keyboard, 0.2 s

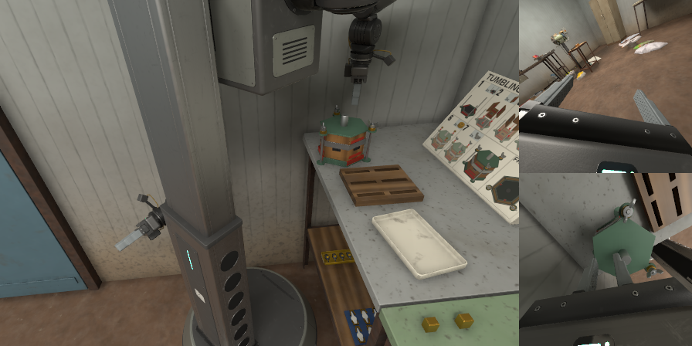R 303 374 949, 0 100 0, -27 0 -96, 28. L -456 675 610, -69 14 -71, -49 63 60, 110. Base. Camera 1422, -3 57 82, 100 5 0

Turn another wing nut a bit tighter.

R> d7 f3 s11 q20
